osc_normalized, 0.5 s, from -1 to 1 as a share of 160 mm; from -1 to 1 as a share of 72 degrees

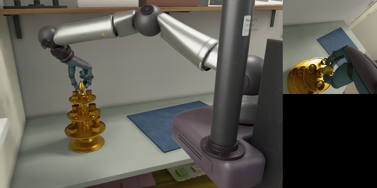R 560 379 271, 0 0 -100, 45 -89 0, 24, tips 14 26 124, 24 65 125, 6 66 125, -10 40 58, -22 40 52. Base. Camera -417 456 569, 89 -31 -34, -33 -94 -1

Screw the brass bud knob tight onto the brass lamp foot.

[-0.003, -0.002, 0.002, 0.002, -0.003, 0.711, 0.35, 0.004, -0.009, 0.001, 0.001, 0.022, -0.001, 0.000, 0.016, 0.001, 0.004, 0.002, 0.035, -0.001, -0.006, 0.019, 0.000, 0.000, 0.000]
